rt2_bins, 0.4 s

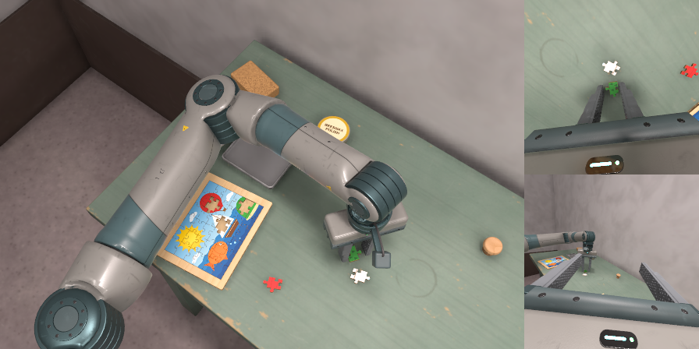R 659 -112 322, 6 100 -7, 100 -6 4, 128. L 539 352 14, 0 0 -100, -99 -15 0, 35. Camera 354 32 995, 3 46 -89, 99 -12 -3

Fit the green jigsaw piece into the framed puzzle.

0 128 128 128 128 128 128 0 128 128 128 127 128 128 198
